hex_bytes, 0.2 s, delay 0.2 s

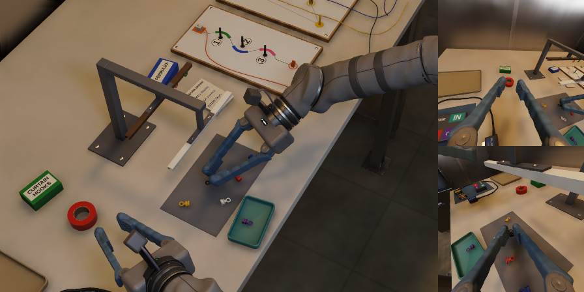R -64 1105 776, -77 45 -45, -50 0 87, 9. L -215 976 580, -59 34 73, 78 0 63, 26. Camera 1142, -4 79 61, 100 5 0

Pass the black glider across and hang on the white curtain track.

8038037FA800800800F3C800800800800800800CA6
